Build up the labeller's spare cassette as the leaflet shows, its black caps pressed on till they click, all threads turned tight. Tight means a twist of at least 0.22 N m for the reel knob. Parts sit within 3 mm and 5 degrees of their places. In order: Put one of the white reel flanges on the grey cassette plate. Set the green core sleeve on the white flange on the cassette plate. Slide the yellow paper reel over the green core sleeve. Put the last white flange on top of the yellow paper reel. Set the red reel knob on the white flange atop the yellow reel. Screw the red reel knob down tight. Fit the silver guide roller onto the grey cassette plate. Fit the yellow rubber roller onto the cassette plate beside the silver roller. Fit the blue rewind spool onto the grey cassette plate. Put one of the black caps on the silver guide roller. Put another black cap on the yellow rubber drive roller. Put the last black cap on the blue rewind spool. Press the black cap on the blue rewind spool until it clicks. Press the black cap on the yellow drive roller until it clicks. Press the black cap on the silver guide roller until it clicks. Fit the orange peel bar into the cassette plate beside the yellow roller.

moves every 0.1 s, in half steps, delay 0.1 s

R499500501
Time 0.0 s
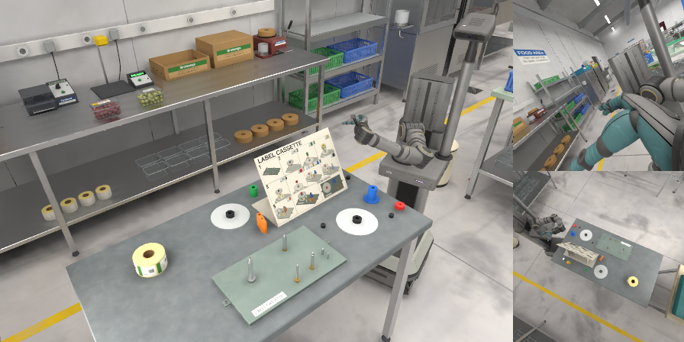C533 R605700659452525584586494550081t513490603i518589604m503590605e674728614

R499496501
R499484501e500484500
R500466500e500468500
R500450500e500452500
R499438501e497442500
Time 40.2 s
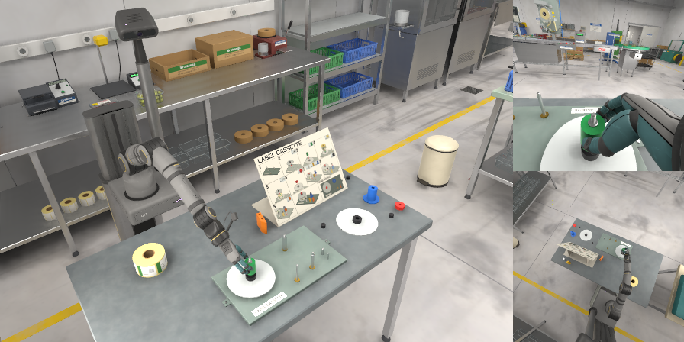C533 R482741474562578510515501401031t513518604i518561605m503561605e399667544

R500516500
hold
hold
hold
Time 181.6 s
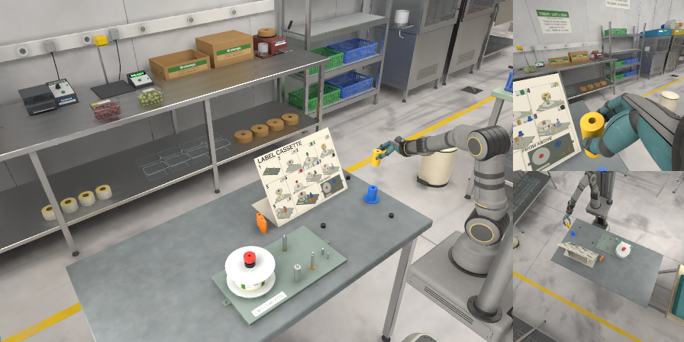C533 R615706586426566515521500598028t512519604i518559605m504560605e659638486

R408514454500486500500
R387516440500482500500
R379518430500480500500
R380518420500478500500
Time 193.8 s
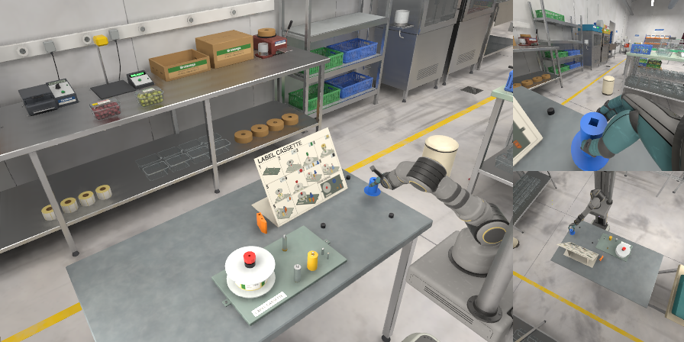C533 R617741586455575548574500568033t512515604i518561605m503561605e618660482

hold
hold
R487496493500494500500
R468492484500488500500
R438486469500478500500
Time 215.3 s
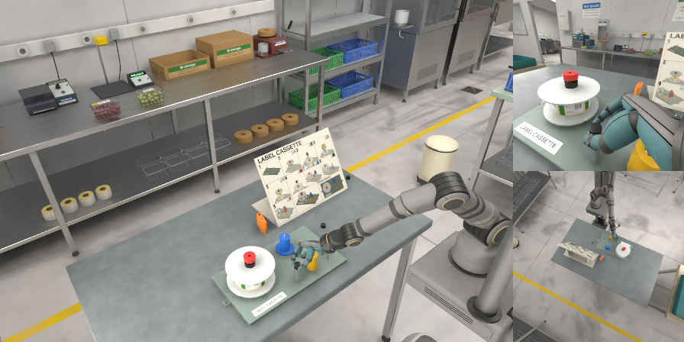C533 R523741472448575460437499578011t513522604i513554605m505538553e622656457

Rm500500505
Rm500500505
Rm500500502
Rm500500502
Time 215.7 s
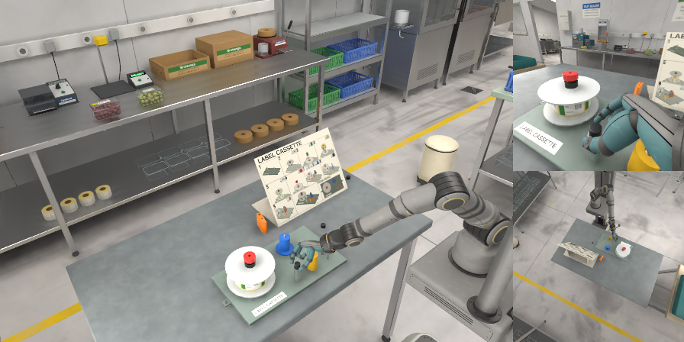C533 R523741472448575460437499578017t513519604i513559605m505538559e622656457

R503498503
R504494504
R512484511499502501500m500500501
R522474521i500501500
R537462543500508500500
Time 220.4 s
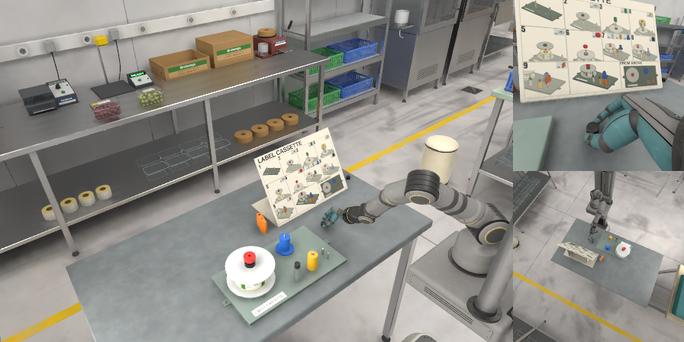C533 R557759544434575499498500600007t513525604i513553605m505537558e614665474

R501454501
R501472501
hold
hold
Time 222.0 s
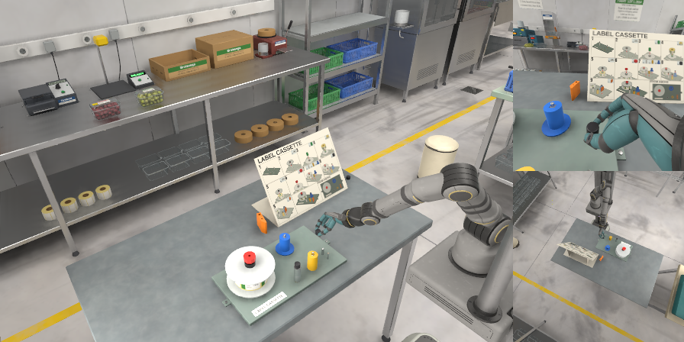C533 R545737507437575482473500596007t513525604i513553605m506537556e629650458

R466478399499478501500
R474496420499482501500
R480510443500488500500
R489518468
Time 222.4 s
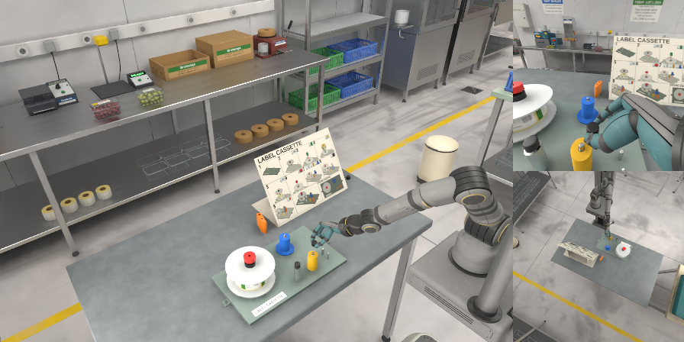C533 R540735489439575474461500592007t513525604i513553605m506537556e633649452

R495518485500496500500
R500512494
R501506501
hold
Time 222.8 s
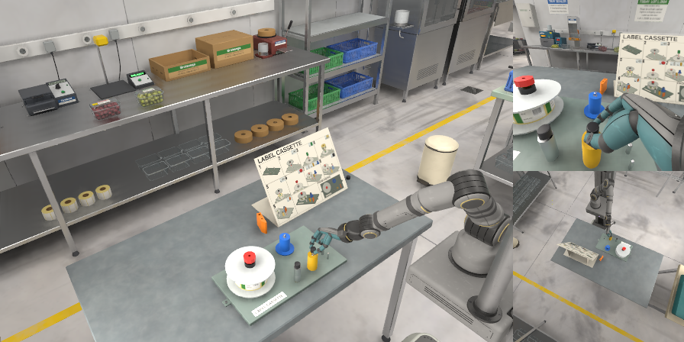C533 R539737486440575473459500591007t513525604i513553605m506537556e631651450

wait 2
R500500503
R500502503497500500500
R500506503
R500508503
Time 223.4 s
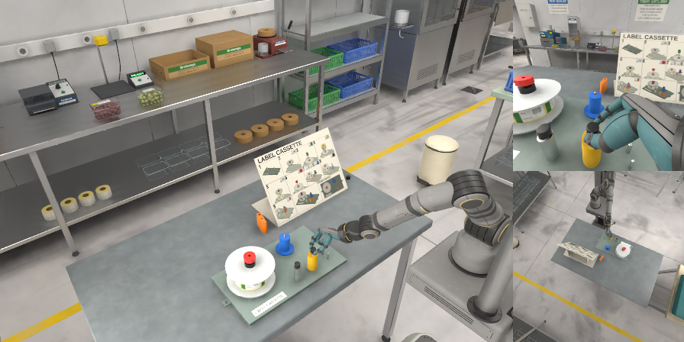C533 R538738486440575472459500591007t513525604i513553605m506537556e631651451

R501512501
R501512501
R503510503
hold
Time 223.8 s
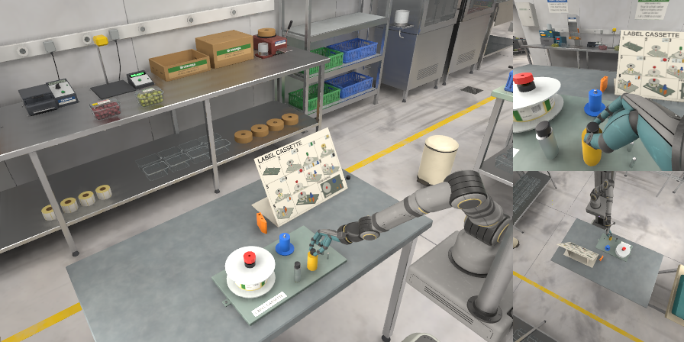C533 R538740486440575472459501591007t513525604i513553605m506537556e629652451

hold
R500500503
hold
hold
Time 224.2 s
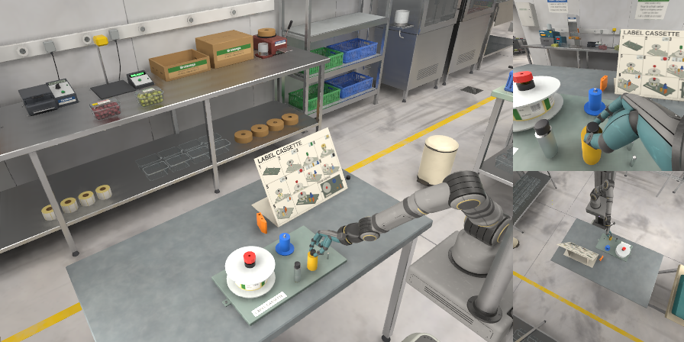C533 R539741486440575472459501591007t513525604i513553605m506537556e629652451

Ri501496499m500501499
Rt500501500i500499500m500500499
Rt500499500i500501500m500499500
Rt500499500i500502500m500499501
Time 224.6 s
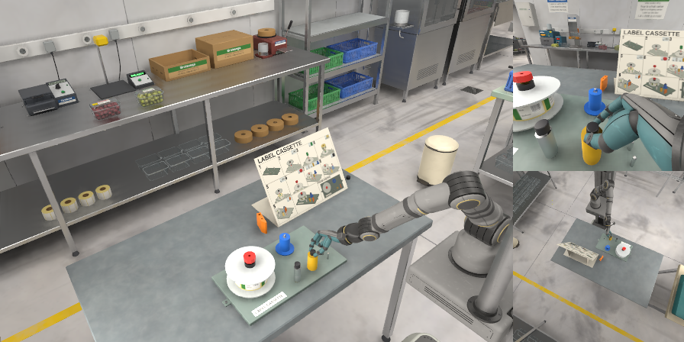C533 R538741486440575472459501591008t513525604i513553605m506537555e629652451

Rt500498500i500502500
R501500501t500498500i500503500
Rt500497500i500503500
Ri500503500m500500502
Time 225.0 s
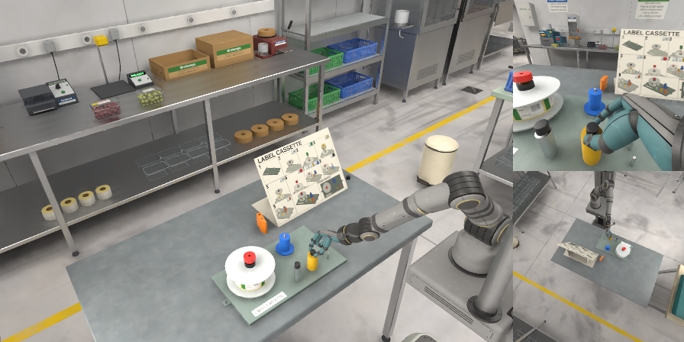C533 R538741486440575472459501591011t513522604i513555605m506536556e629652451

Rt500498500i500503500m500500504
Rm500500505
Rt500499500
hold
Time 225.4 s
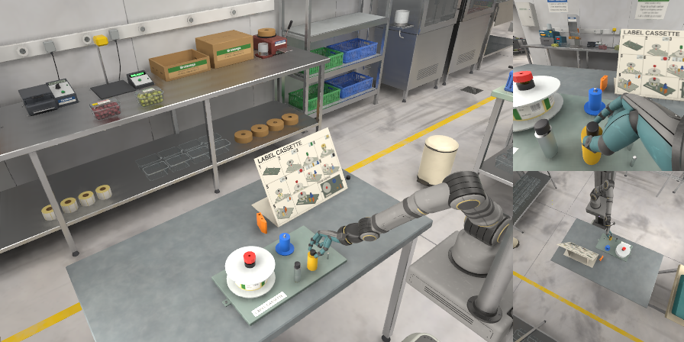C533 R538741486440575472459501591015t513520604i513559605m506536560e629652451

Rm500501501
R503498503
R504494504
R512484508m500500501
R520474516
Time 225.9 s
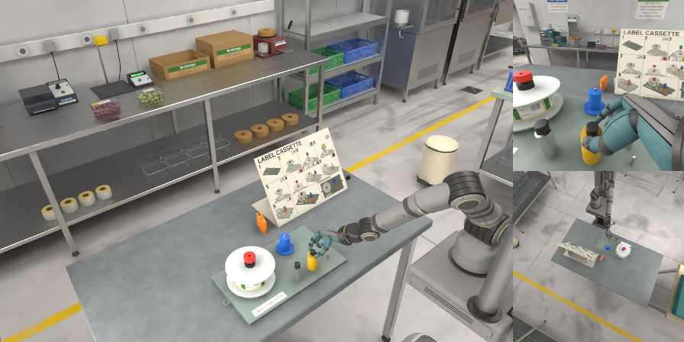C533 R539740486440575472459501591016t513520604i513559605m506537562e629652451

R536468537500506500500
R547468561499512501500t500499500i500501500
R555482588499518501500
R558496610500524503500e505490530
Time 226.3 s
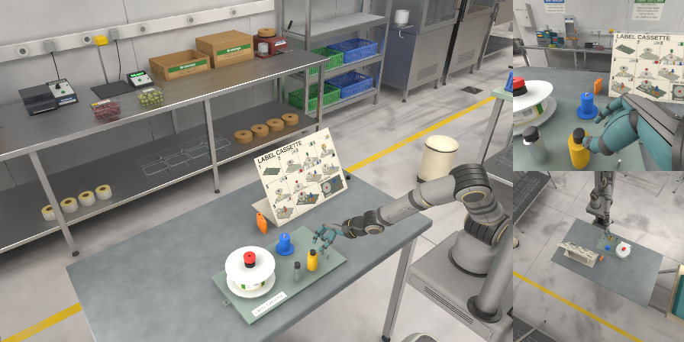C533 R544736491439574473461501592016t513519604i513560605m506536562e634647454

R560510623500528503500e491500530
R562518627499530504500t500499500e481506532
R564520627499532504500
R566522625500530503500
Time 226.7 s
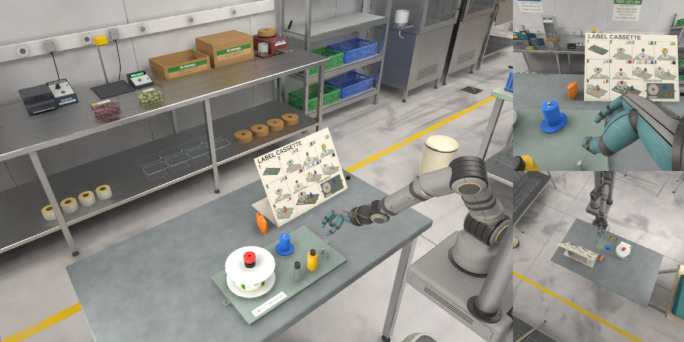C533 R554736511434573483476501597017t513519604i513560605m506537562e633646460

R569520625500530503500
R569520625500530503500t500499500i500501500
R570520624500530503500
R571520622500530503500e470522552
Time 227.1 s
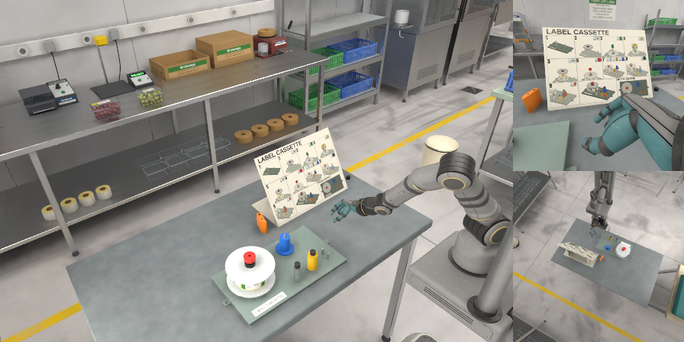C533 R565740533431572495494501600018t513518604i513560605m506537562e629648468

R571520622500530503500e470526555
R570522624500530503500e470530557
R569520625502530504500e476534563
R569520625502530504500t500499500i500501500e479538566
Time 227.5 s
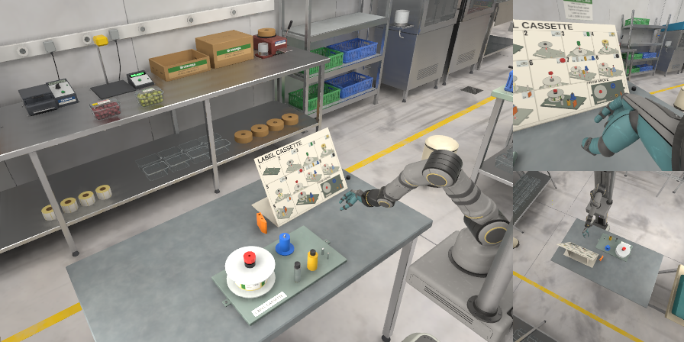C533 R577743555429570507511501599019t513518604i513561605m506537562e625652478

R569520625502528504500e483540567
R567520624501528501500e486542570
R570520624501528501500e494542571
R573520621503530503500t500499500
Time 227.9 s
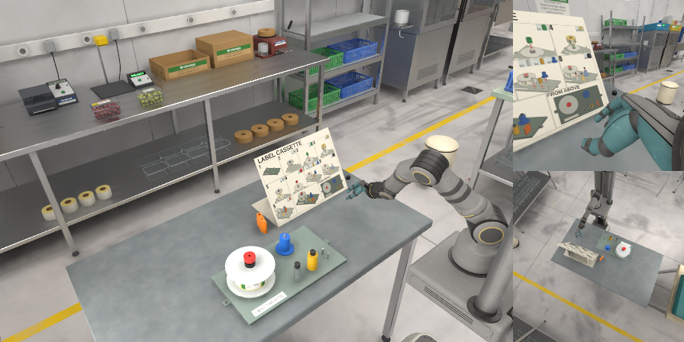C533 R589747577430569520528501596020t513517604i513562605m506537562e622659490

R574520620503530503500
R573520618503530503500
R566518617501528501500
R553518613500526503500
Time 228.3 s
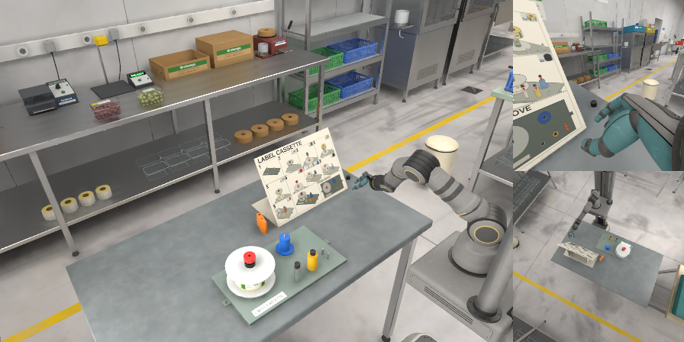C533 R601751598434568532544500590020t512516604i513562605m506537562e622666503

R528516604501522501500
R507514592503518503500
R493512568501512501500
R491510544501508501500
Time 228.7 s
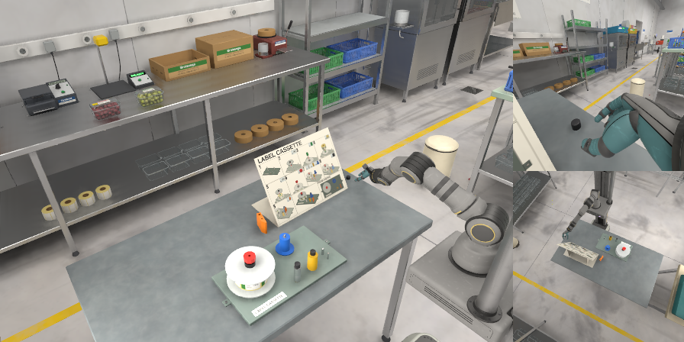C533 R608754617438567541556500583020t512516604i513562605m506537562e625676513

R495504523
hold
hold
hold
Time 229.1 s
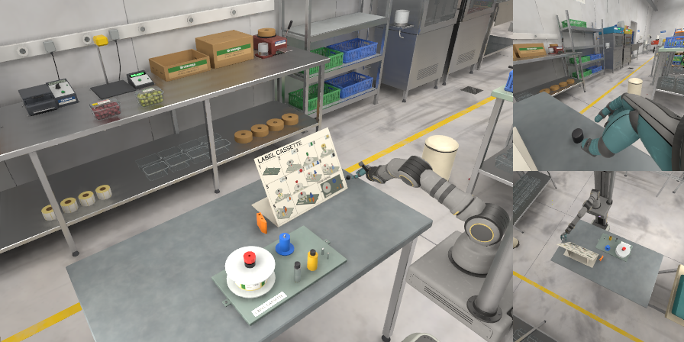C533 R607755623439566544559500581020t512516604i513562605m506537562e625681516

hold
R500500500
R499500501
R497504503
R493506507
R486514512
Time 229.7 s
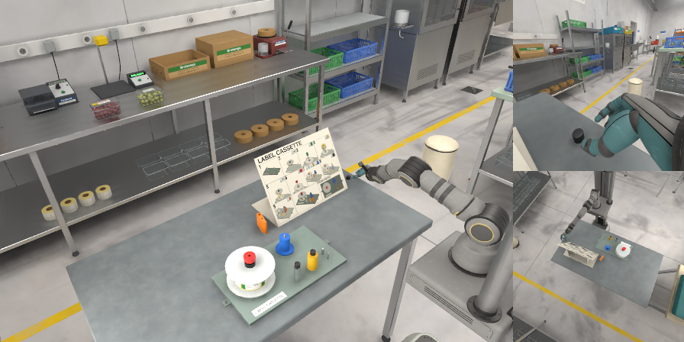C533 R606755623439566544559500581020t512516604i513562605m506537562e625681516

R481520515
R476526516
R476526516
R481520515
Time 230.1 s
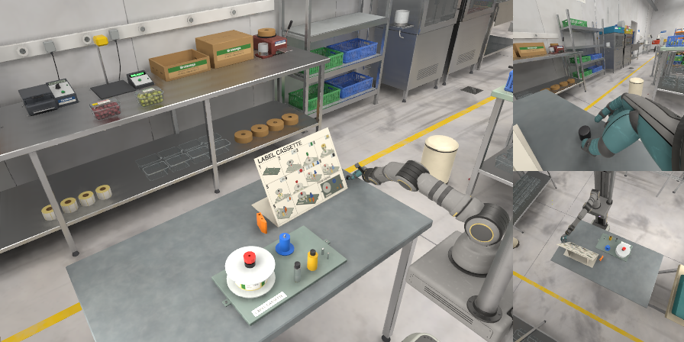C533 R603759626439566544559500581020t512516604i513562605m506537562e625686518

R486514512
hold
hold
hold
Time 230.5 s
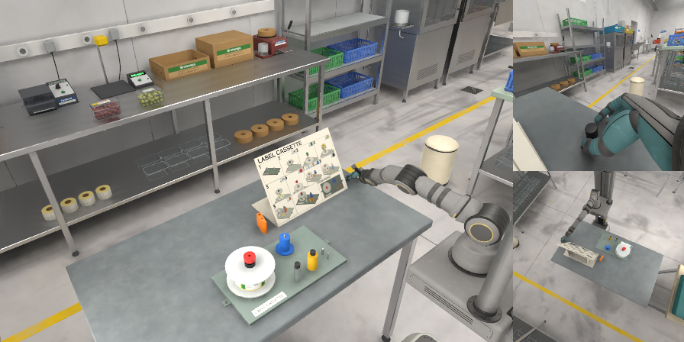C533 R601761627439566544559500581021t513516604i513562605m506537562e625691519

Rt500503500i500498500
Rt500508500i500492500
Rt499512500i500489500
Rt499507500i500493500
Rt499505499i500495499m500500499
